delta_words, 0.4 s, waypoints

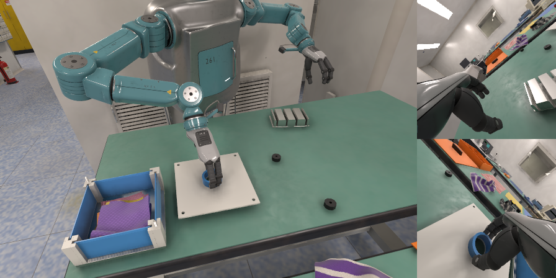R -27 452 468, 0 100 0, 28 0 -96, 48, tips 15 14 124, 21 77 125, 4 76 125. L 405 372 884, 14 94 -31, -37 34 87, 61, tips 15 -9 125, 21 -85 125, 4 -85 125. Base. Camera 503, -5 57 82, 100 8 0

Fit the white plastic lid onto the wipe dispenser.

R left 14 up 77 near 7 close 15t501513498i499491499m500495499 L right 0 open 1t500500500i500500500m500500500 B500500500
